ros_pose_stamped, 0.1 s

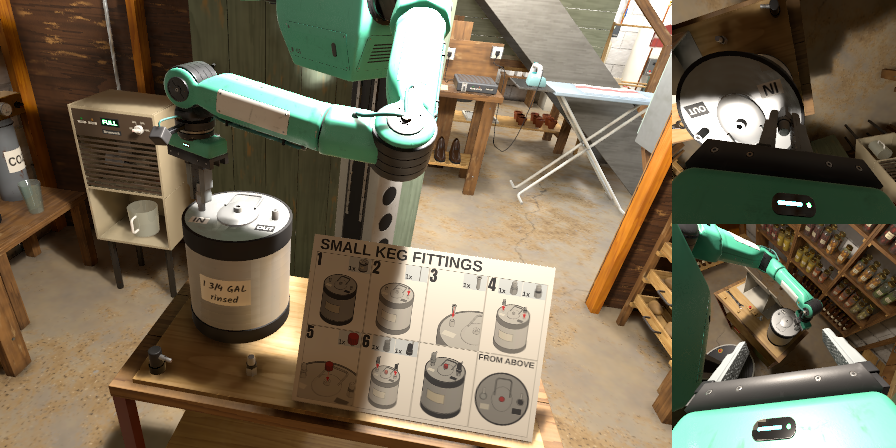R 320 -81 749, 24 71 -66, 93 3 37, 110. L 541 155 292, 0 0 -100, 27 -96 0, 18. Base. Camera 882 891 687, -61 -62 -49, -75 66 8
right_pose: {position: {x: 0.3196, y: -0.0809, z: 0.7490}, orientation: {x: -0.581, y: -0.701, z: -0.386, w: 0.150}}
right_gripper: {position: 0.1100}
left_pose: {position: {x: 0.5408, y: 0.1551, z: 0.2924}, orientation: {x: 0.990, y: 0.138, z: 0.002, w: 0.002}}
left_gripper: {position: 0.0182}
base: {forward: 0.0000, left: 0.0000, turn_left: 0.000}

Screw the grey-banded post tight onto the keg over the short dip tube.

right_pose: {position: {x: 0.3195, y: -0.0808, z: 0.7491}, orientation: {x: -0.581, y: -0.701, z: -0.386, w: 0.150}}
left_pose: {position: {x: 0.5406, y: 0.1550, z: 0.2885}, orientation: {x: 0.990, y: 0.138, z: 0.002, w: 0.002}}
left_gripper: {position: 0.0000}
base: {forward: 0.0001, left: 0.0000, turn_left: 0.000}
